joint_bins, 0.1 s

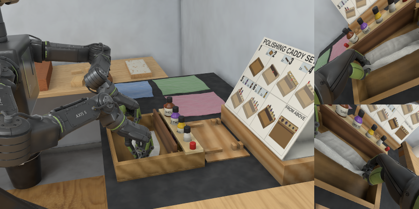R joints 66 76 -79 127 48 -60 60, 432 -279 45, 0 5 -100, 100 4 0, 0, tips 15 39 123, 24 53 125, 6 55 124, -10 43 56, -22 41 51. L joints 80 8 -93 107 -138 93 -79, 431 -73 48, 0 -5 -100, -100 -3 0, 0, tips 15 -41 123, 24 -54 126, 6 -55 123, -10 -43 56, -22 -42 51. Torso joints 374. Base. Camera 328 -1173 591, 17 91 -39, 98 -21 -5

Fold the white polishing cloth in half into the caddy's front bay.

127 128 128 128 127 129 129 0 128 128 128 128 128 128 128 128 128 128 128 128 128 128 128 128 129 127 129 127 127 127 0 128 128 128 128 128 128 128 128 128 128 128 128 128 128 128 128 128 128 128
